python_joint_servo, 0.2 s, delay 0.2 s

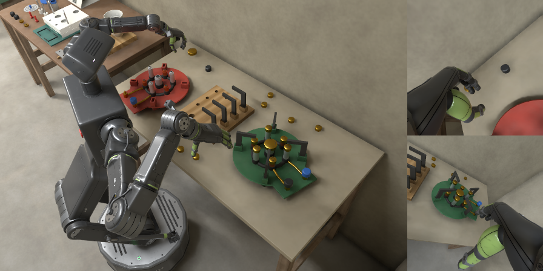R joints 62 108 -23 133 -76 81 -145, 298 -356 1155, 1 0 -100, 100 -1 1, 96, tips 15 -12 123, 21 106 124, 4 106 125, -13 107 122, -28 104 102. L joints 91 79 -93 100 66 -57 42, 514 451 970, 4 -1 -100, -97 -22 -3, 30, tips 15 -24 124, 24 -69 125, 6 -70 125, -10 -40 66, -22 -39 60. Torso joints 410. Base. Camera 2 -1038 2082, 25 60 -76, 90 -44 -6
right.servo_j([1.091, 1.881, -0.402, 2.321, -1.328, 1.422, -2.526])
right.gripper.move(0.096)
right.move_thumb(0.015, -0.012, 0.123)
right.move_index(0.021, 0.106, 0.124)
right.move_middle(0.004, 0.106, 0.125)
right.move_ring(-0.013, 0.107, 0.122)
right.move_little(-0.028, 0.104, 0.102)
left.servo_j([1.592, 1.378, -1.619, 1.743, 1.150, -0.988, 0.727])
left.gripper.move(0.030)
left.move_thumb(0.015, -0.024, 0.124)
left.move_index(0.024, -0.069, 0.125)
left.move_middle(0.006, -0.070, 0.125)
left.move_ring(-0.010, -0.040, 0.066)
left.move_little(-0.022, -0.039, 0.060)
torso.move(0.410)
base.move(0.000, 0.000, 0.000)

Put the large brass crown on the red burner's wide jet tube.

right.servo_j([1.088, 1.878, -0.397, 2.321, -1.329, 1.426, -2.524])
left.servo_j([1.592, 1.379, -1.619, 1.743, 1.150, -0.987, 0.727])
left.move_little(-0.021, -0.039, 0.060)
base.move(0.005, 0.016, -0.037)
